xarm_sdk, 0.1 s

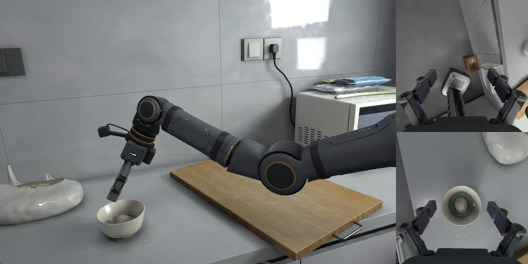R 753 -170 128, 43 24 -87, 49 -87 0, 106. L 420 333 293, 32 -9 -94, 45 -86 23, 106. Camera 245 352 464, 44 -86 -27, -90 -44 -5
right.set_servo_cartesian([752.7, -169.6, 128.5, 179.9, -29.9, 29.7])
right.set_gripper_position(849)
left.set_servo_cartesian([420.4, 332.8, 293.3, 166.1, -13.7, 31.1])
left.set_gripper_position(850)

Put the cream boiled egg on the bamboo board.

right.set_servo_cartesian([751.5, -170.2, 125.9, 179.9, -29.9, 29.7])
right.set_gripper_position(529)
left.set_servo_cartesian([420.3, 332.8, 293.2, 166.1, -13.8, 31.1])
